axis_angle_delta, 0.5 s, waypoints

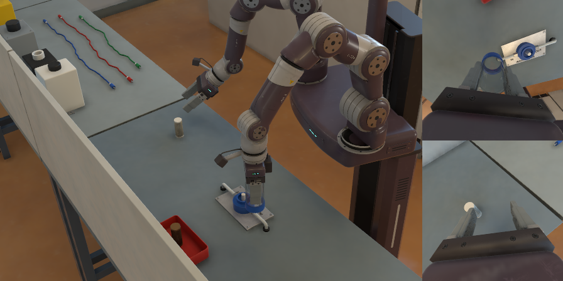R 434 -387 922, 75 -16 -64, -20 -98 0, 76. L 393 232 1001, 1 0 -100, -23 -97 0, 50. Base. Camera 759 1354 2082, -18 -78 -60, -96 27 -7

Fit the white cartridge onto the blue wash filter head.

right position: 4.9 5.4 -3.1; rotation: -0.05 -0.36 0.93 10.6; gripper: 6.2
left position: 0.0 0.0 0.0; rotation: -0.99 0.11 -0.05 0.1; gripper: 4.1
base: 0.0 0.0 0.0
